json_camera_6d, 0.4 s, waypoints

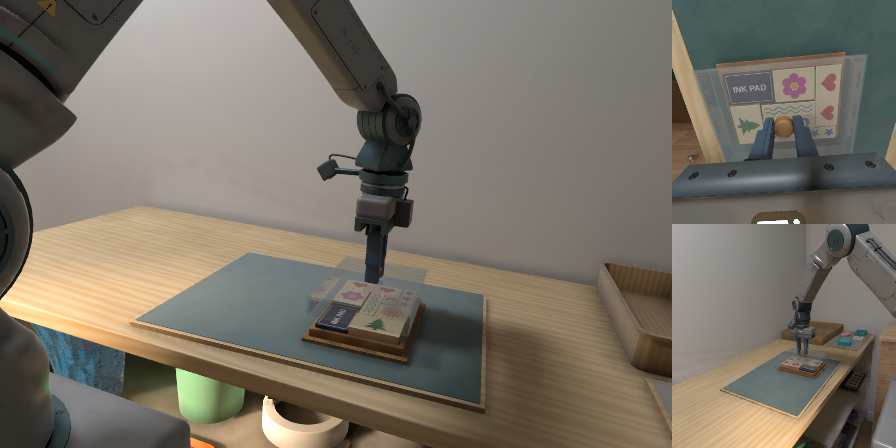R 58 71 699, -7 96 26, 30 -23 93, 23. Base. Camera 341, 7 -96 -26
{"arm": {"position": [0.058, 0.071, 0.699], "rotation": [-0.951, -0.140, 0.277, 0.303, -0.226, 0.926], "gripper": 0.023}, "base": [0.000, 0.000, 0.000]}

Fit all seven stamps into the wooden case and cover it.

{"arm": {"position": [0.057, 0.083, 0.703], "rotation": [-0.951, -0.140, 0.277, 0.303, -0.226, 0.926], "gripper": 0.000}, "base": [0.000, 0.000, -0.001]}
